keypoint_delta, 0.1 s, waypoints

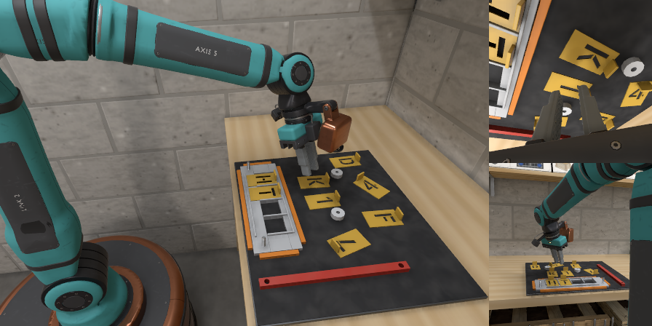R 144 427 541, 25 93 -27, 71 1 71, 21. Camera 507, -2 60 80, 100 3 0

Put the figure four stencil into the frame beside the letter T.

R533501491539499522510499541
